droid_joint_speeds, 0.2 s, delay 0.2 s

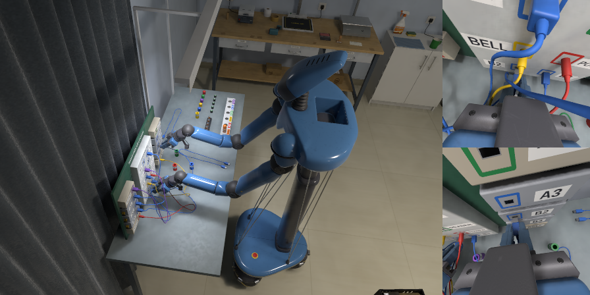R joints -10 33 80 -7 -68 9, 768 -122 208, 72 1 -70, 1 -100 0, 15. L joints -9 29 64 -10 -47 13, 763 133 81, 73 1 -68, 1 -100 0, 15. Torso joints 691. Base. Camera 276 1291 1686, 6 -70 -71, -99 -14 5

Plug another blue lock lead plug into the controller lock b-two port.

[0.01, 0.08, -0.13, 0.01, 0.05, 0.00, 1.00, 0.01, 0.08, -0.13, 0.00, 0.05, 0.00, 1.00, 0.000, 0.000, 0.000, 0.00]
